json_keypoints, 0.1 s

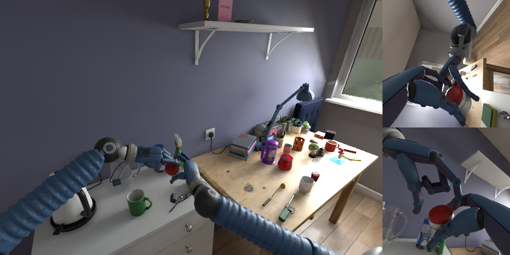R 640 -322 303, 85 15 -50, 51 -45 74, 67, tips 15 -5 143, 23 77 142, 6 77 141, -9 36 57. L 627 -285 343, 21 -62 -76, 63 68 -38, 54, tips 15 7 141, 15 -90 142, 7 -34 80, -8 -32 70. Camera 74 -53 799, 77 -48 -43, -53 -85 0
{"right": {"points": [537.6, -340.7, 363.1, 617.8, -302.7, 271.3, 662.3, -342.0, 335.6], "thumb": [15.3, -5.2, 143.2], "index": [22.8, 77.3, 142.3], "middle": [6.1, 77.2, 141.2], "ring": [-8.8, 35.6, 57.4]}, "left": {"points": [601.8, -211.1, 434.0, 650.1, -260.3, 329.0, 603.7, -310.6, 357.3], "thumb": [15.2, 7.1, 141.4], "index": [15.2, -89.9, 142.1], "middle": [6.6, -34.0, 80.2], "ring": [-8.3, -31.8, 70.0]}}

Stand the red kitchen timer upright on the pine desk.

{"right": {"points": [537.6, -341.0, 363.3, 621.4, -306.3, 276.7, 658.7, -339.3, 330.5], "thumb": [15.0, 10.1, 145.6], "index": [21.9, 65.9, 139.7], "middle": [6.0, 67.7, 139.0], "ring": [-8.7, 34.7, 57.9]}, "left": {"points": [597.2, -206.3, 411.6, 648.2, -268.0, 314.8, 603.1, -315.6, 350.1], "thumb": [15.2, 7.2, 141.4], "index": [15.5, -90.2, 142.1], "middle": [6.6, -34.5, 80.0], "ring": [-8.3, -31.8, 70.1]}}
